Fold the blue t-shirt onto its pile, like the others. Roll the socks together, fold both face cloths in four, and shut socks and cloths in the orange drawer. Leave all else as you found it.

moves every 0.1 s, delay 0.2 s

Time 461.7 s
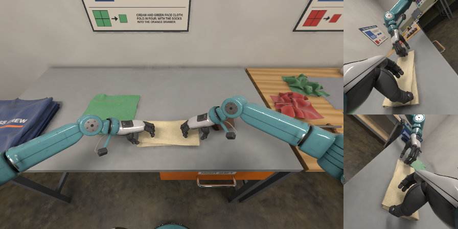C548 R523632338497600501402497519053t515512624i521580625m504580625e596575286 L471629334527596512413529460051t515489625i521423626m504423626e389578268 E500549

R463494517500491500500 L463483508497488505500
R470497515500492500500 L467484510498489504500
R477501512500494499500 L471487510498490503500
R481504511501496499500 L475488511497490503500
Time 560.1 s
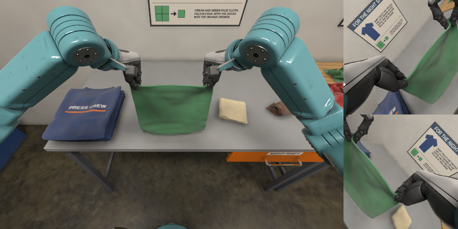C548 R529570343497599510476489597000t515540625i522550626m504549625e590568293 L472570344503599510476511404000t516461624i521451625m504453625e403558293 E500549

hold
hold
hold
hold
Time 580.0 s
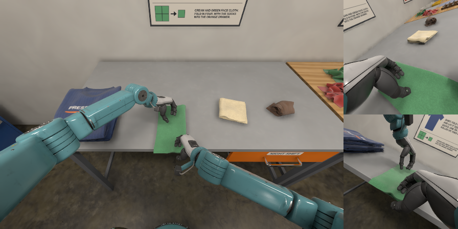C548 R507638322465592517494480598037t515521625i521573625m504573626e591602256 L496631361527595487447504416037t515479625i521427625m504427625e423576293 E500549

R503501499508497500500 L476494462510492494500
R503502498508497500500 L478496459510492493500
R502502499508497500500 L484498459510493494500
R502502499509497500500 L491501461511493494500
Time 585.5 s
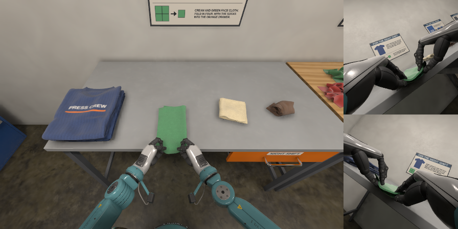C548 R510639323453566559483428568001t514541624i522553626m504561622e585609228 L490639323547566559483572433002t514459625i522446627m504438623e429611218 E500549

Ri495469483
Li495532483m501505499
Lt506459477
R500498500m500495499 L500499501500500501500m500505498
R500496501 L500497501499500501500t506458477
R500493501499500499500 L500493501
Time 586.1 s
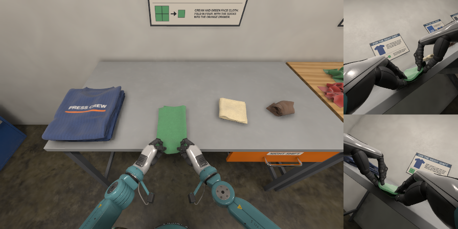C548 R510639323453566559484428567001t514541624i522553626m505561622e585609228 L490639323547566559483572433001t515458625i522446627m505439623e429611218 E500549

R500490502498500499500 L500490502499500500500i495533482
R500488502e508497506 L500488502498500500500
R501488502498500500500e511496509 L500489502498500501500
R500489501498500500500e513495512 L500489501498500501500
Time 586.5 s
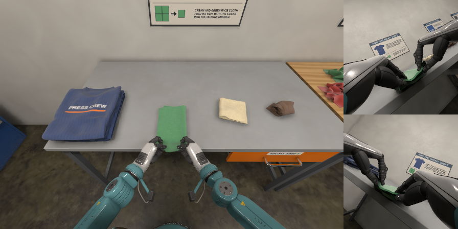C548 R510636324454567558483429569000t514541624i522553626m505561622e586609228 L490636324546567558483571431000t514458625i522446627m504439623e426611220 E500549

R500489501498500499500 L500488501e482496513
R500489501498500499500 L499488501498500500500e482495514
R500488501 L499488502
R501490501499499500500 L500490501499501501500
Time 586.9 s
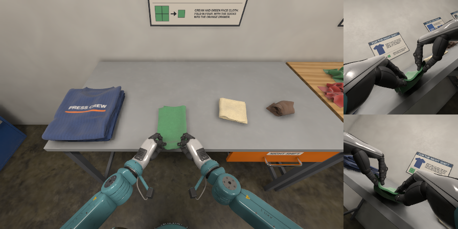C548 R510631325455569556483431571000t514541624i522553626m505561622e591607233 L490631324546569556482569430000t514458625i522446627m504439623e418610225 E500549

R501493501498500500500 L500493501499501501500
R500495501 L500496501
R500498500
hold
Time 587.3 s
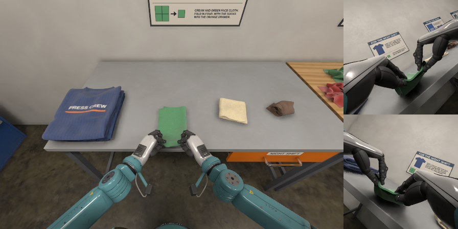C548 R510627325455571554483433572000t514541624i522553626m505561622e595605238 L490627325546571554482567428000t514458625i522446627m504439623e413608230 E500549

hold
hold
R500493503498499499500 L500492503497500501500
R500485507496499498500 L500484507495500501500
R500477511493499498500 L500477511493501502500
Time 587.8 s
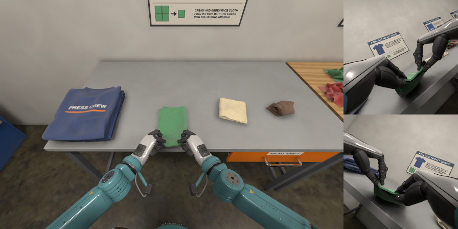C548 R510626325455571554482434573000t514541624i522553626m505561622e596604240 L490626325545572553481566427000t514458625i522446627m504439623e411607232 E500549

R500472512490499498500 L500473512491501503500
R500470512489499497500 L500470512490501503500
R501470512490498497500 L500469512490501503500
R501469511490498497500 L499469512490502503500
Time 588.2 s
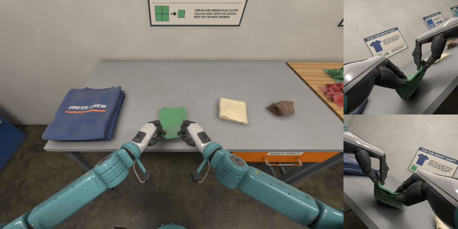C548 R510615330457579544479444580000t513541624i522553626m505561622e601597255 L490615330543579544479556420000t514458625i522446627m504439622e404602248 E500549

R500469511490499497500e504474537 L500469511490502503500
R500469511490499497500t507538478 L499469511490501503500
R500469511490499497500 L500469511490501503500
R501468510491498497500 L500468511491501503500
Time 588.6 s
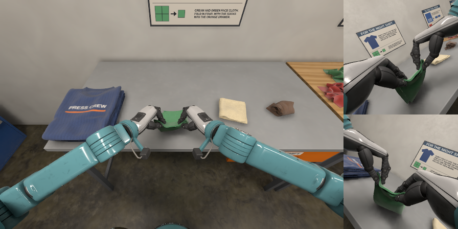C548 R510603334459586531476457587000t513541624i522552626m505561622e603587270 L490603334541586531475543413000t514458625i522446627m504439622e403594264 E500549

R500468510491498498500i495469483m500495498 L499468511492501503500e504476533
R500468510491499498500 L499468510492501503500
R500468510492500498500 L500469510492501502500
R501468510492499497500 L500468510492501502500
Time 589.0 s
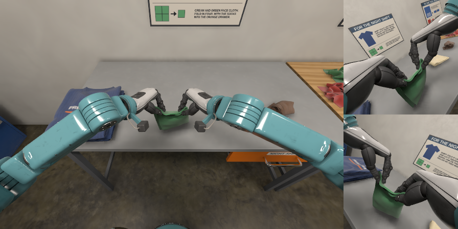C548 R510591337462590520473468591000t513542624i522552626m505560622e601579279 L490591337538590520472532409000t514458625i522446627m504440622e404587275 E500549

R501468510491499497500 L499468511491500503500
R500467510491499498500 L499468510491500503500
R500468509492500498500 L499469510492501502500
R501475507494500498500 L499475508494501502500
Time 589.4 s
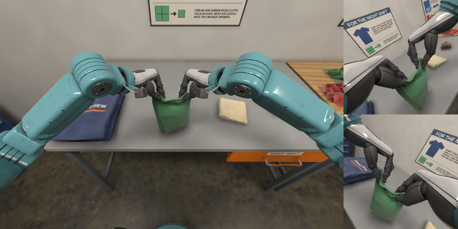C548 R510576341465594507470482594000t513542624i522552626m505560622e596567290 L490576340534594507470517406000t514458625i522447627m504440622e410574289 E500549

R501482506496500499500 L499483506496500502500
R501491504 L499491504
R501497502499500500500 L500497502499499500500
hold
